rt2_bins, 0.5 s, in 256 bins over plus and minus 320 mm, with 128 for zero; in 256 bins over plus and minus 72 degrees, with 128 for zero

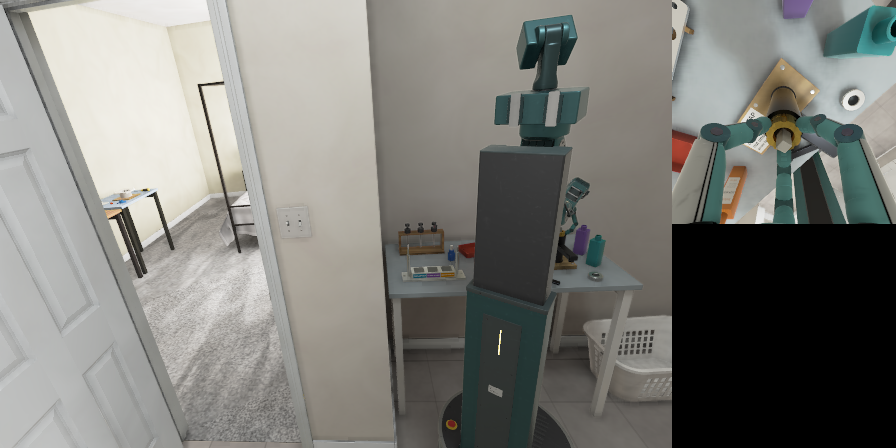R 593 -4 172, 0 -1 -100, -72 -69 1, 35, tips 0 -26 152, 22 13 152, -23 13 151. Base. Camera -1124 -257 911, 66 65 -38, 66 -74 -11

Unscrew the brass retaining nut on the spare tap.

0 128 128 128 129 128 216 223 128 135 124 121 124 122 135 124 122 128 128 128
